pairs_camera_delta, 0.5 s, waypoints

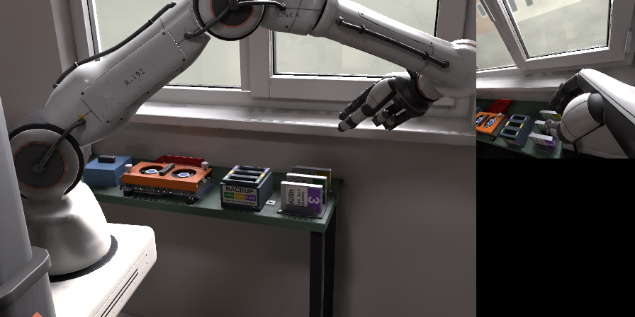R 243 -83 1067, -66 53 53, 38 -38 84, 24, tips 22 43 176, 33 86 177, 9 89 177, -14 57 93, -30 56 84. Base. Camera 546, -4 -94 -35

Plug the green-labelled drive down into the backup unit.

position x=+4 y=-8 z=+56 rotation rx=+3.2 ry=-0.4 rz=+5.8 grip=-16 thumb thumb_x=+1 thumb_y=+15 thumb_z=-3 index index_x=+0 index_y=-5 index_z=-1 middle middle_x=+0 middle_y=-7 middle_z=-2 ring ring_x=+0 ring_y=+0 ring_z=-4 little little_x=+1 little_y=+0 little_z=-3 | base forward=+0 left=+0 turn_left=+0.0
